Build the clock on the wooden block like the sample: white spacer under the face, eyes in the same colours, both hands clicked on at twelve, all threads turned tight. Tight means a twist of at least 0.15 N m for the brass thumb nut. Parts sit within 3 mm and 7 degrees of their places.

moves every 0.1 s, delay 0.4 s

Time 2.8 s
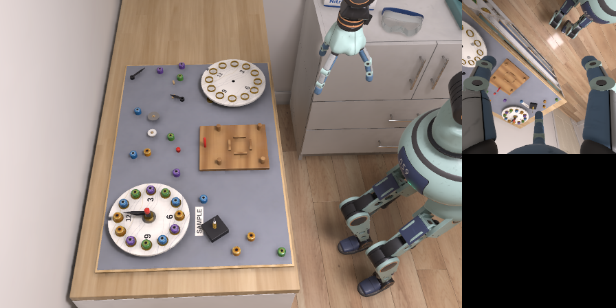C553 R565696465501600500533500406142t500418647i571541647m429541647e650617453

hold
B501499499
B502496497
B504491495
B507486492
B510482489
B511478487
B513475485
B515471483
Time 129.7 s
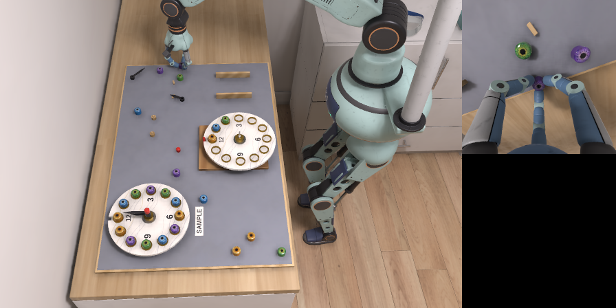C553 R453771554500600500437500578018t500483646i514508647m485508646e523660535

R519469472500506500500
R526477462500508500500
R530488457499509499500
R532496456499510499500
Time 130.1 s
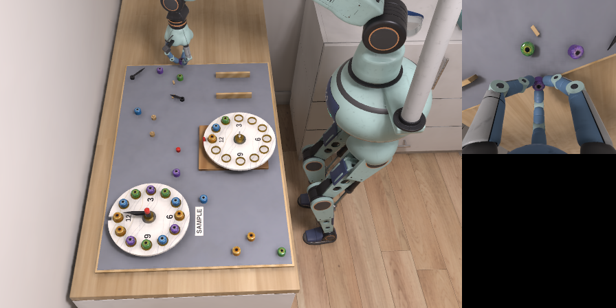C553 R454764553500600501438500578017t500483646i514508647m486508646e525654534

R532499455500510499500
R532500455500510499500
R532500455499510500500
R532500455499510500500
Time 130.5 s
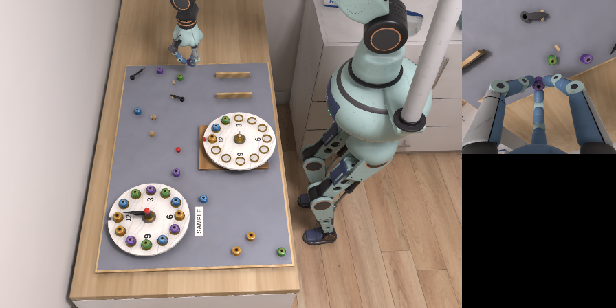C553 R465754538500600500446499584017t500483646i514508647m486508646e534640526

R532500455500509499500
R532500455500509499500
R531500456499510500500
R531502457499510500500
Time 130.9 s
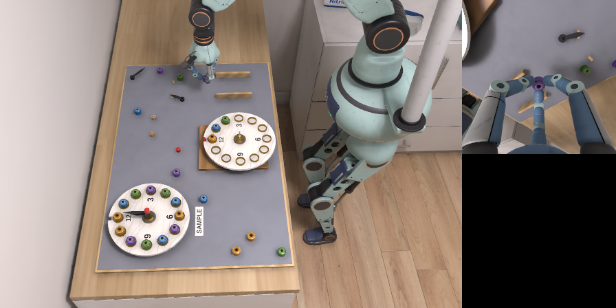C553 R479754518500600501460499592017t500483646i514508647m486508646e541630516

R528503460499509499500
R521505469499506499500
R513507481500504499500
R506505492i490493494m510493495
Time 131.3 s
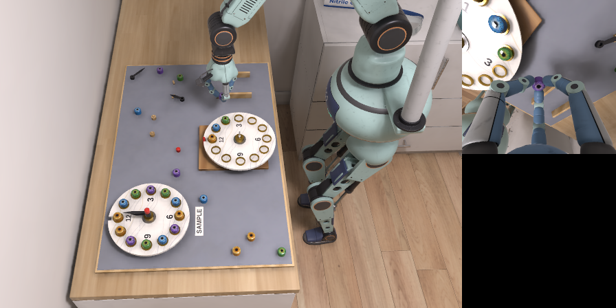C553 R493754498499600501474499597017t500483646i514508647m486508646e548625507

R502501498499501500500
R500500500499500500500
hold
hold
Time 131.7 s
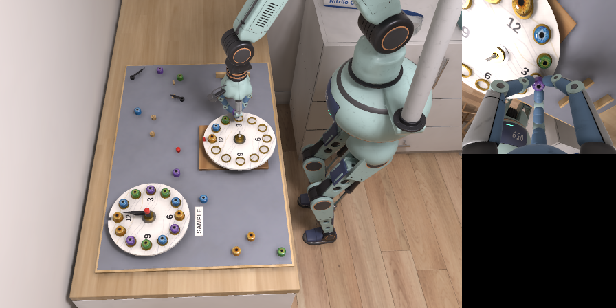C553 R502756485500600501484499599017t500483646i514508647m486508646e551624501

hold
R501502501
R502505501
R502507502
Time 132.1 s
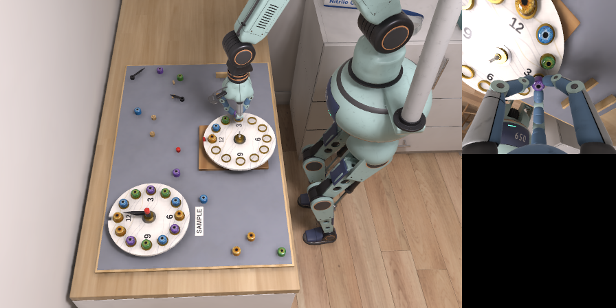C553 R503756484500600500484500599017t500483646i514507646m485508646e551624501

R502506502
R502505502
R502504501
R501504501
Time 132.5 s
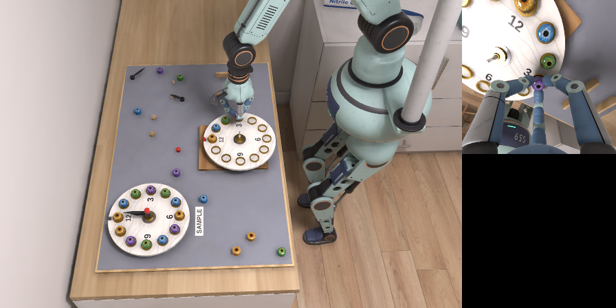C553 R503758485500600500484500599017t500483646i514507646m485508646e551624501

R500503500
hold
hold
hold
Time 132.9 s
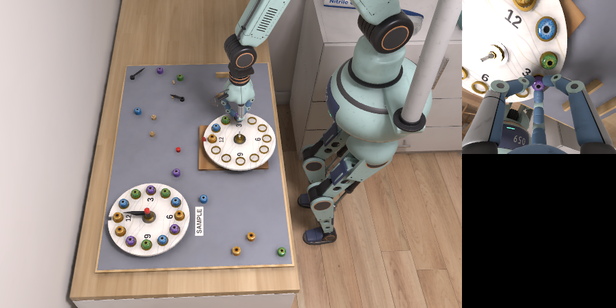C553 R504760485500600500484500599017t500483646i514507646m485508646e550625500

Rt500505498i495497498m505497498
R500499500t500499500i499500500m501500500
Rt500498500i502501500m498501500
R500500500t500496500i503502500m496502500
Rt500490499i510506499m491505499
R500499500t500489500i511507500m490506500
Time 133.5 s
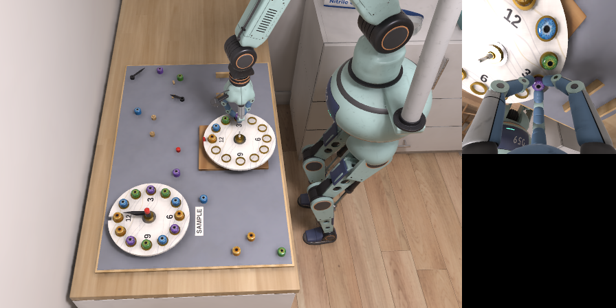C553 R504761485500600500484500599017t500483646i514507646m485508646e549625500

R500494500t500492500i509505500
R500488501i504503500m496503500
R495483505
R489480511
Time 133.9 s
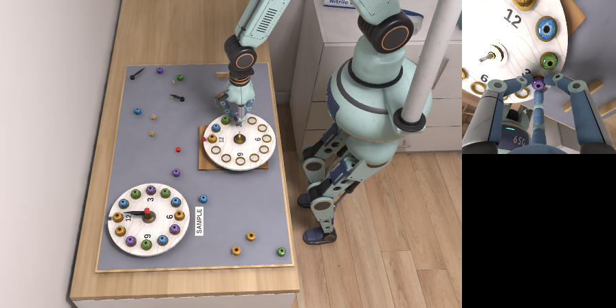C553 R504760485500600500484500599026t500478646i518510647m481510647e549625500

R478483523
R468487533
R464494538
R462497540
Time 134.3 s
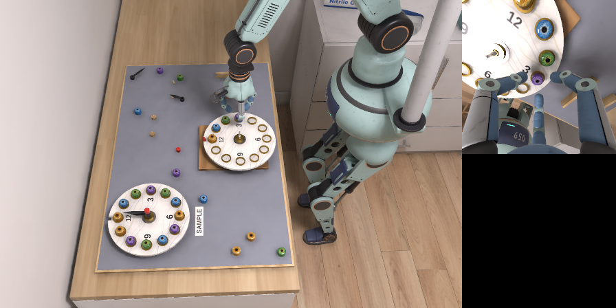C553 R503756486500600500484500599044t500470646i526515647m474515646e552623502

R462499540
R462500539
R462501539
R462501540
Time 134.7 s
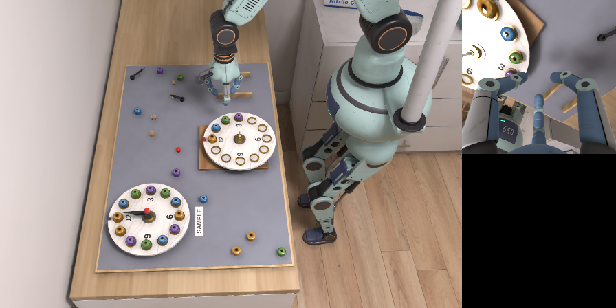C553 R491750499501600500484500599044t500470646i526515646m474515646e549624508

R463501540
R463504539
R465511536
R470517531
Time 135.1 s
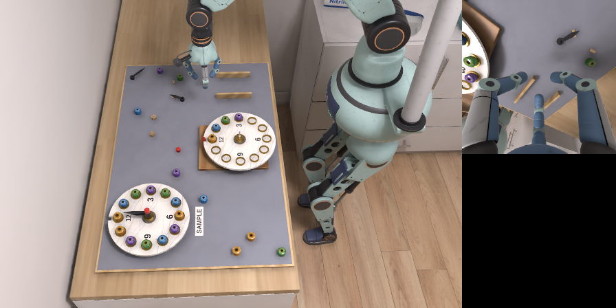C553 R474750516501600500484501599044t500470646i526515646m474515646e540631516

R481519520
R491518509
R497511502
hold
